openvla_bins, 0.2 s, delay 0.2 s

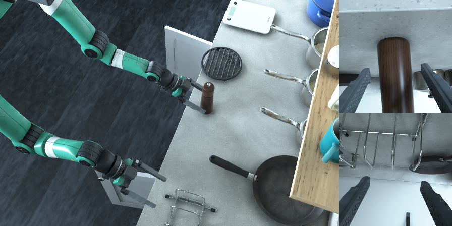R -39 245 1204, 80 52 29, 36 -81 46, 80. L 140 -45 1536, 82 46 35, 26 -84 48, 80. Base. Camera 1358, -3 -51 -86

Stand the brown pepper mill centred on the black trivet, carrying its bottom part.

128 128 128 128 128 128 255 131 129 129 128 128 128 255 128 128 128
